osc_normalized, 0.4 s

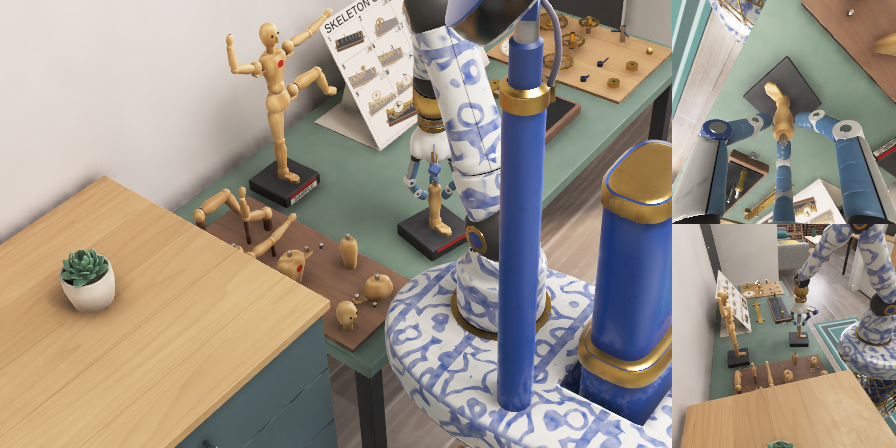R 361 -220 862, 1 1 -100, 99 10 1, 30, tips 0 -24 145, 20 12 146, -20 11 145. Base. Camera -543 1024 2121, 52 -55 -65, -77 -63 -8

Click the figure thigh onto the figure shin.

[0.091, 0.193, 0.286, 0.001, -0.002, 0.274, 0.40, 0.000, -0.008, 0.000, 0.000, 0.000, 0.000, 0.000, 0.000, 0.000, 0.000, 0.000, 0.000]
